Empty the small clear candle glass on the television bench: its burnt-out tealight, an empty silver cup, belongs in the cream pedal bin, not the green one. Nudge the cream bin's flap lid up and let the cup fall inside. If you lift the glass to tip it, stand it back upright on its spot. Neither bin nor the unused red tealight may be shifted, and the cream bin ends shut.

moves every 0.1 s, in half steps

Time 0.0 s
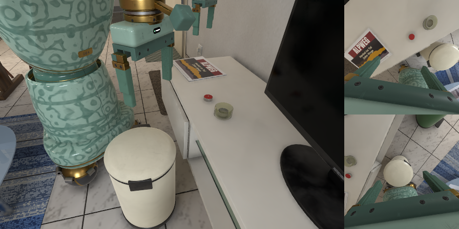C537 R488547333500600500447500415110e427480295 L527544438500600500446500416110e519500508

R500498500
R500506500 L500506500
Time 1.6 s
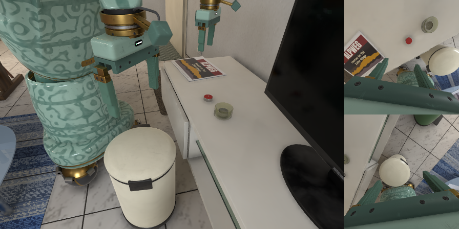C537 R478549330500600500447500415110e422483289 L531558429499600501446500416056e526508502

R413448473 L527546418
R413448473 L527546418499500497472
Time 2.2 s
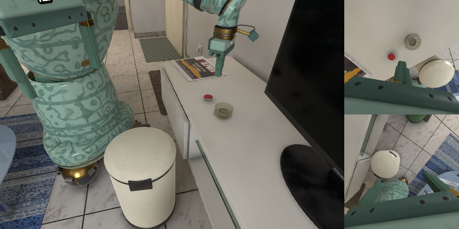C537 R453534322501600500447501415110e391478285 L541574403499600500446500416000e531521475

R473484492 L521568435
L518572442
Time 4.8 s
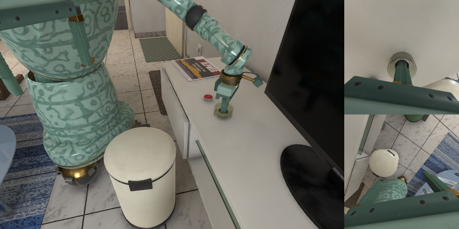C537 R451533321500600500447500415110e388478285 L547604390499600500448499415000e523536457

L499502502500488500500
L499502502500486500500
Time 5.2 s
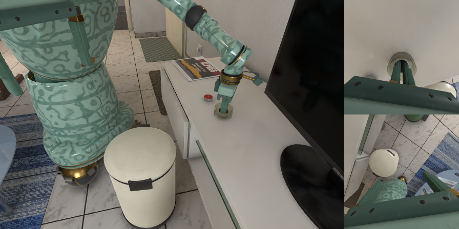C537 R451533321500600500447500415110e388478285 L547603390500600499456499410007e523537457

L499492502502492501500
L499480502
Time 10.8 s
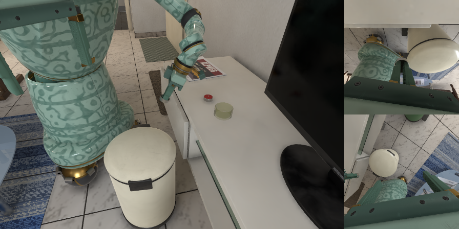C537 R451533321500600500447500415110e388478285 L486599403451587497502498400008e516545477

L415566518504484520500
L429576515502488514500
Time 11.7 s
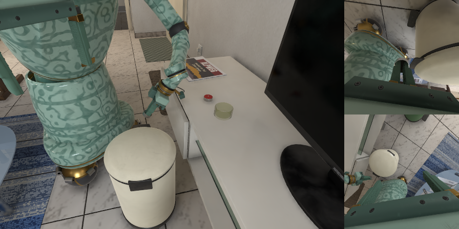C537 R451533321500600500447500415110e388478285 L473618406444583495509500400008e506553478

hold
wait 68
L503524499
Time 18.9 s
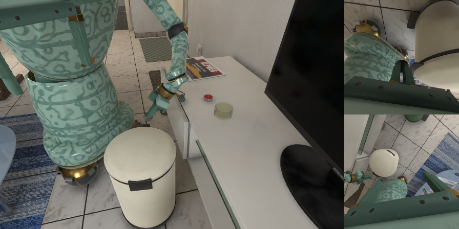C537 R451533321500600500447500415110e388478285 L473623406444583495509500400008e504555477

L508572493500498500500
L504558482
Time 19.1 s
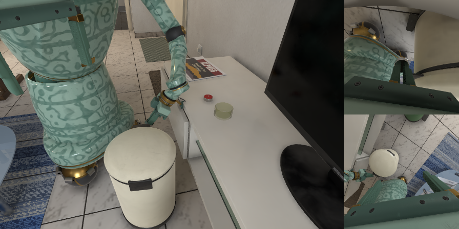C537 R451533321500600500447500415110e388478285 L474631405444583495510500400008e502557473

L499534473
L494508475
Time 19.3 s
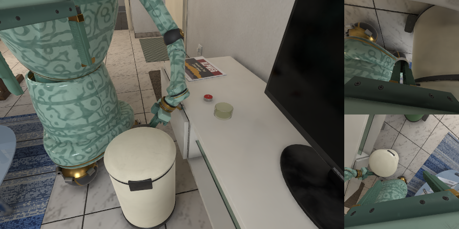C537 R451533321500600500447500415110e388478285 L474636402444583495510500401008e500559469

L491488482
L493466490
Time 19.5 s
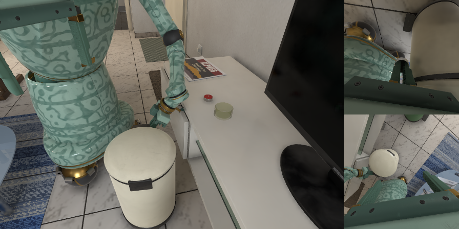C537 R451533321500600500447500415110e388478285 L473635400444583494510500401008e500559468

L499448493
L502430490
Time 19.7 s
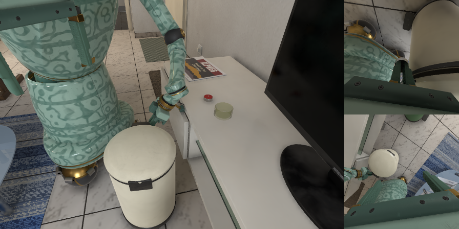C537 R451533321500600500447500415110e388478285 L473630399445583494510500401007e502558469

L502418486
L502410477
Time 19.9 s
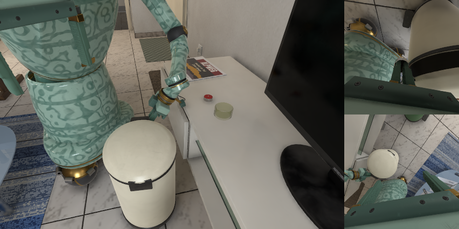C537 R451533321500600500447500415110e388478285 L473621398445583494510500401007e505555470

L503406466
L503406455
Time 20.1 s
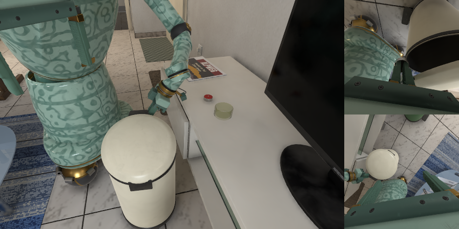C537 R451533321500600500447500415110e388478285 L474611395445583494511500401006e509552468

L503408451e529476456
L504410444
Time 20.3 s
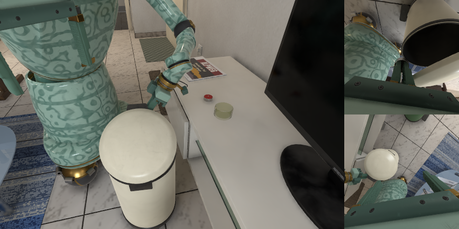C537 R451533321500600500447500415110e388478285 L474601390445583494511500401006e512549464

L505416438
L503420431
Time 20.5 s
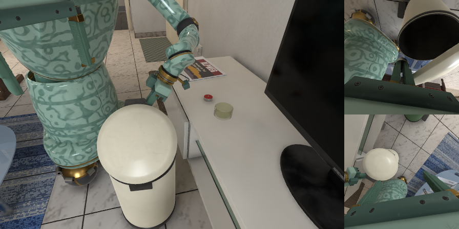C537 R451533321500600500447500415110e388478285 L475593383445583495511501401007e515546457

L504426425
L504434420
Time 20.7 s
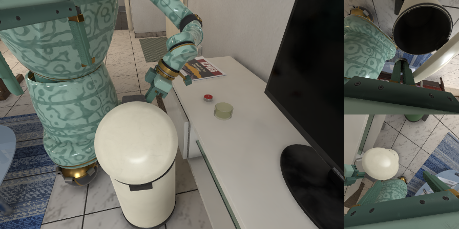C537 R451533321500600500447500415110e388478285 L476585376445583495510501401007e517542449

L506440417
L505448414
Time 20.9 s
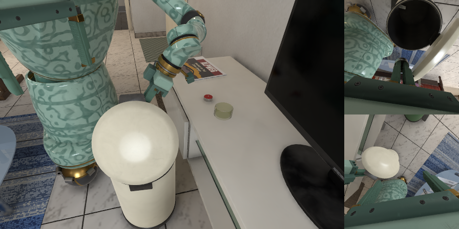C537 R451533321500600500447500415110e388478285 L476579367444583495510501401007e518538440

L506456410497500501500e480468416
L505466408e470470413
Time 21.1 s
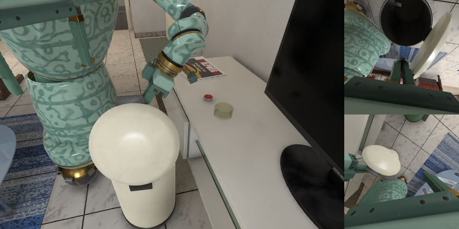C537 R451533321500600500447500415110e388478285 L477574357444583495510501401007e516534431

L507474409e464466412
L507484419500500500500e461468422
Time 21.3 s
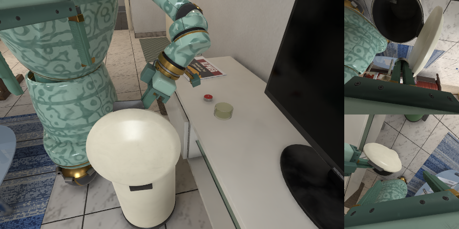C537 R451533321500600500447500415110e388478285 L478571347444583495510500401007e512530421

L505490438
L503496466
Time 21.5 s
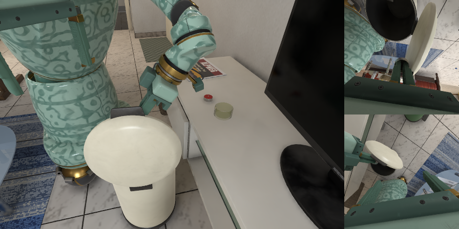C537 R451533321500600500447500415110e388478285 L479570339443582495510501400007e508527414

hold
L500500500
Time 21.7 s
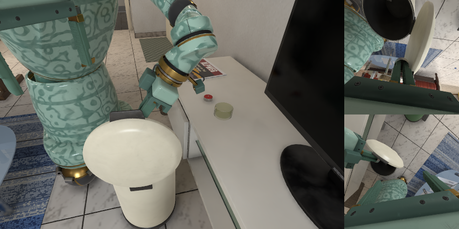C537 R451533321500600500447500415110e388478285 L479569338444583495510501401007e507526413

hold
hold
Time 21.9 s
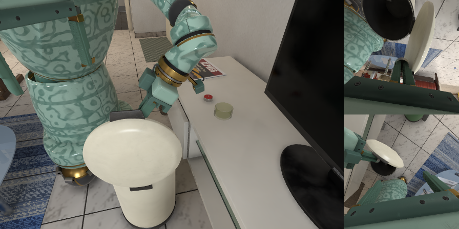C537 R451533321500600500447500415110e388478285 L479570338444583494510500401007e507526413

hold
hold
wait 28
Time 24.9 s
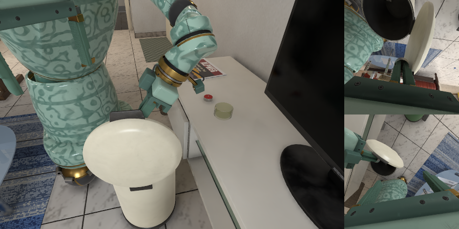C537 R451533321500600500447500415110e388478285 L479570338444583494510500401008e507526413

L500506524500500491500
L499518550500500485500
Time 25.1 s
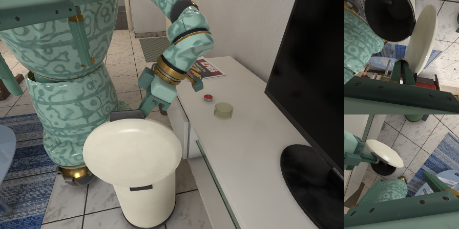C537 R451533321500600500447500415110e388478285 L479571341448585494510500401008e509527415

L496534571501502478500
L491548577502502472500
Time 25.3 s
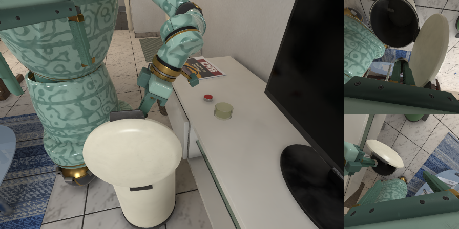C537 R451533321500600500447500415110e388478285 L478575349455589495510499400008e512530421

L485564566504500469500
L480576548504500467500
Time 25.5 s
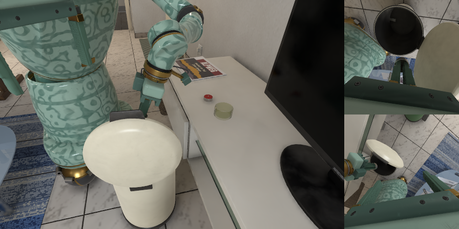C537 R451533321500600500447500415110e387478285 L476585357469595497510500400008e514534427

L480584535503500464500
L477586531503500464500e470534499
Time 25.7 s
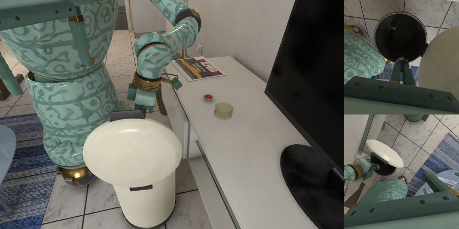C537 R451533321500600500447500415110e388478285 L474593359479598498510500400008e512536427

L479586526503500464500e461536493
L481588522503500464500
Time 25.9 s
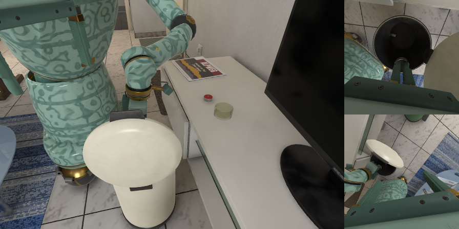C537 R451533321500600500447500415110e388478285 L472602362492600499509500400008e508540427

L485586517502500477500
L487586514501500489500
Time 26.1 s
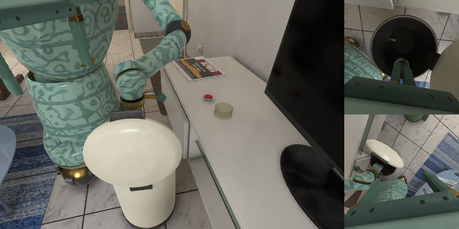C537 R451533321500600500447500415110e388478285 L471612364499600500510500400008e504544426

L491584509500500496500
L494584504
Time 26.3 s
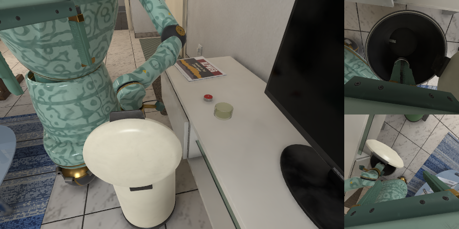C537 R451533321500600500447500415110e388478285 L470621364501600500509500400008e500547427

L496584503
L499580502
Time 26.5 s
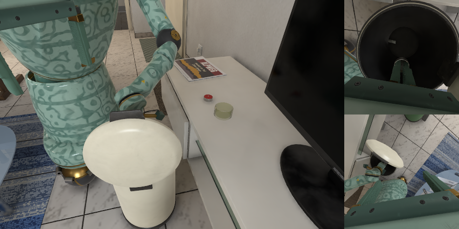C537 R451533321500600500447500415110e388478285 L470631365501600500509500400008e495550427

L497568501
L499554502
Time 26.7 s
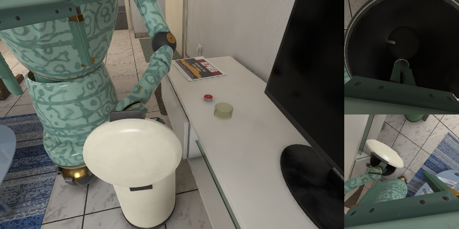C537 R451533321500600500447500415110e388478285 L470638365501600500509500400008e491552426

L500532500
L500512500500500500495
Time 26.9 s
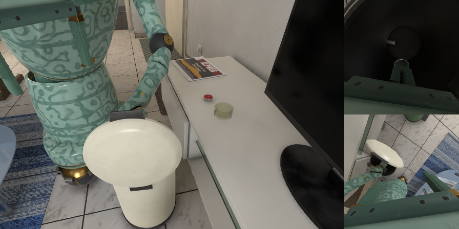C537 R451533321500600500447500415110e388478285 L470641364501600500509500400008e489553426

L498502499
L500502500
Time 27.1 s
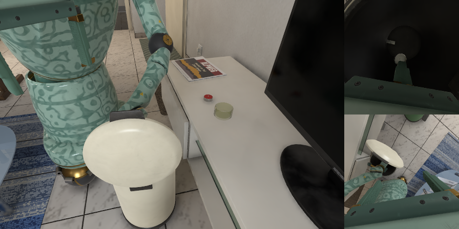C537 R451533321500600500447500415110e388478285 L470641364501600500509500400000e488553425

hold
hold
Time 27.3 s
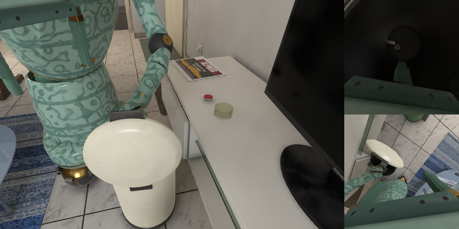C537 R451533321500600500447500415110e388478285 L470641364501600500509500400000e488553425

hold
hold
hold
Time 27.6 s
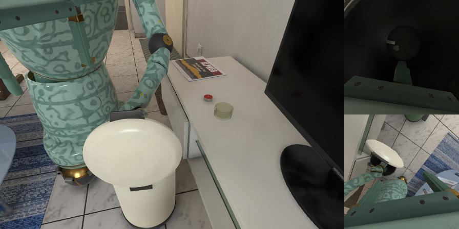C537 R451533321500600500447500415110e388478285 L470641364501600500509500400000e488553425

L500472500e522492504
L502440501e540486508
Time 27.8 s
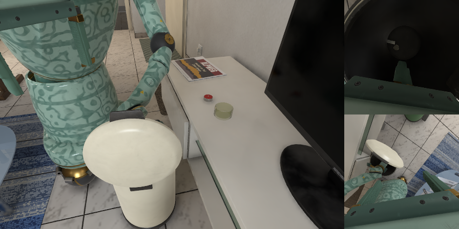C537 R451533321500600500447500415110e388478285 L470637365501600500509500400000e490553426

L503412499499500502500e550478510
L503394499e551472508
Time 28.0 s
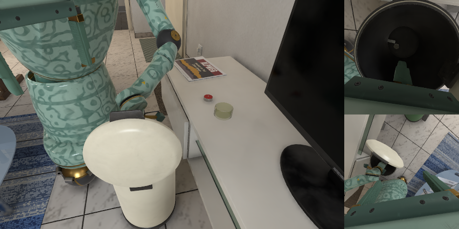C537 R451533321500600500447500415110e388478285 L470627365500600499509499400000e495551427

L504388495e548466500
L509386491500500504512e545460492
